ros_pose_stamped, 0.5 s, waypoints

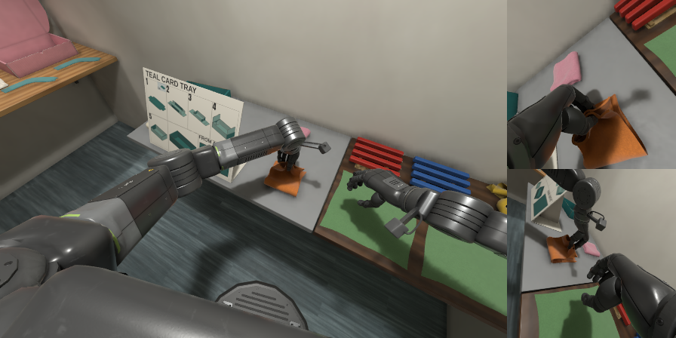R 422 -191 943, 22 16 -96, 78 56 28, 31, tips 15 24 124, 21 70 125, 4 70 125, -12 70 121, -27 72 109. L 550 2 847, -20 3 -98, -97 12 21, 0, tips 15 -42 123, 21 -56 126, 4 -55 125, -13 -49 122, -27 -50 110. Base. Head 14 52. Camera 68 16 1441, 59 15 -79, 24 -97 0
right_pose: {position: {x: 0.4215, y: -0.1915, z: 0.9428}, orientation: {x: 0.450, y: 0.882, z: 0.124, w: 0.063}}
right_gripper: {position: 0.0307}
right_thumb: {thumb_x: 0.0150, thumb_y: 0.0239, thumb_z: 0.1243}
right_index: {index_x: 0.0211, index_y: 0.0696, index_z: 0.1251}
right_middle: {middle_x: 0.0041, middle_y: 0.0696, middle_z: 0.1251}
right_ring: {ring_x: -0.0123, ring_y: 0.0704, ring_z: 0.1215}
right_little: {little_x: -0.0272, little_y: 0.0722, little_z: 0.1094}
left_pose: {position: {x: 0.5503, y: 0.0022, z: 0.8469}, orientation: {x: 0.659, y: -0.745, z: -0.078, w: 0.069}}
left_gripper: {position: 0.0000}
left_thumb: {thumb_x: 0.0146, thumb_y: -0.0422, thumb_z: 0.1233}
left_index: {index_x: 0.0214, index_y: -0.0561, index_z: 0.1261}
left_middle: {middle_x: 0.0037, middle_y: -0.0553, middle_z: 0.1249}
left_ring: {ring_x: -0.0128, ring_y: -0.0489, ring_z: 0.1219}
left_little: {little_x: -0.0272, little_y: -0.0503, little_z: 0.1095}
base: {forward: 0.0000, left: 0.0000, turn_left: 0.000}
head: {pan: 0.245, tilt: 0.909}

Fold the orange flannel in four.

right_pose: {position: {x: 0.4214, y: -0.1915, z: 0.9428}, orientation: {x: 0.450, y: 0.882, z: 0.124, w: 0.063}}
right_gripper: {position: 0.0309}
right_thumb: {thumb_x: 0.0152, thumb_y: 0.0237, thumb_z: 0.1244}
right_index: {index_x: 0.0211, index_y: 0.0696, index_z: 0.1249}
right_middle: {middle_x: 0.0041, middle_y: 0.0697, middle_z: 0.1251}
right_ring: {ring_x: -0.0123, ring_y: 0.0700, ring_z: 0.1214}
right_little: {little_x: -0.0270, little_y: 0.0716, little_z: 0.1094}
left_pose: {position: {x: 0.5509, y: 0.0022, z: 0.8462}, orientation: {x: 0.659, y: -0.745, z: -0.078, w: 0.069}}
left_thumb: {thumb_x: 0.0189, thumb_y: -0.0723, thumb_z: 0.1067}
left_index: {index_x: 0.0196, index_y: -0.0352, index_z: 0.1170}
left_middle: {middle_x: 0.0043, middle_y: -0.0456, middle_z: 0.1210}
left_ring: {ring_x: -0.0128, ring_y: -0.0492, ring_z: 0.1211}
left_little: {little_x: -0.0273, little_y: -0.0511, little_z: 0.1095}
